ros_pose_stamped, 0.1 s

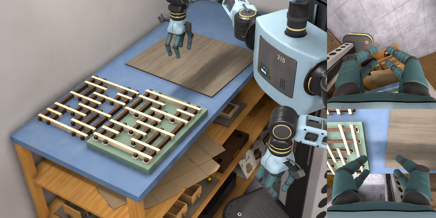R 271 -393 995, 1 1 -100, -86 -51 -1, 59, tips 19 -38 131, 19 37 131, -19 38 131, -19 -38 131. L 342 331 945, 1 -1 -100, 100 5 1, 20, tips 19 18 131, 19 -18 131, -19 -18 131, -19 18 131. Base. Camera 956 1053 1911, -31 -74 -60, -90 42 -6
right_pose: {position: {x: 0.2712, y: -0.3926, z: 0.9950}, orientation: {x: -0.868, y: 0.497, z: 0.000, w: 0.007}}
right_gripper: {position: 0.0588}
right_thumb: {thumb_x: 0.0185, thumb_y: -0.0375, thumb_z: 0.1313}
right_index: {index_x: 0.0186, index_y: 0.0375, index_z: 0.1313}
right_middle: {middle_x: -0.0186, middle_y: 0.0377, middle_z: 0.1312}
right_ring: {ring_x: -0.0186, ring_y: -0.0377, ring_z: 0.1308}
left_pose: {position: {x: 0.3421, y: 0.3305, z: 0.9447}, orientation: {x: 0.687, y: 0.726, z: 0.000, w: 0.006}}
left_gripper: {position: 0.0196}
left_thumb: {thumb_x: 0.0188, thumb_y: 0.0180, thumb_z: 0.1308}
left_index: {index_x: 0.0186, index_y: -0.0177, index_z: 0.1307}
left_middle: {middle_x: -0.0186, middle_y: -0.0180, middle_z: 0.1308}
left_ring: {ring_x: -0.0186, ring_y: 0.0177, ring_z: 0.1305}
base: {forward: 0.0000, left: 0.0000, turn_left: 0.000}

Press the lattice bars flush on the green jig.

right_pose: {position: {x: 0.2304, y: -0.4420, z: 0.9916}, orientation: {x: -0.868, y: 0.497, z: 0.001, w: 0.003}}
right_gripper: {position: 0.0593}
right_thumb: {thumb_x: 0.0185, thumb_y: -0.0377, thumb_z: 0.1313}
right_index: {index_x: 0.0186, index_y: 0.0378, index_z: 0.1313}
right_middle: {middle_x: -0.0186, middle_y: 0.0385, middle_z: 0.1312}
right_ring: {ring_x: -0.0186, ring_y: -0.0380, ring_z: 0.1309}
left_pose: {position: {x: 0.3421, y: 0.3306, z: 0.9446}, orientation: {x: 0.687, y: 0.726, z: 0.000, w: 0.005}}
left_thumb: {thumb_x: 0.0189, thumb_y: 0.0172, thumb_z: 0.1307}
left_index: {index_x: 0.0186, index_y: -0.0176, index_z: 0.1306}
left_middle: {middle_x: -0.0186, middle_y: -0.0175, middle_z: 0.1308}
left_ring: {ring_x: -0.0186, ring_y: 0.0175, ring_z: 0.1305}
base: {forward: 0.0000, left: -0.0001, turn_left: 0.000}
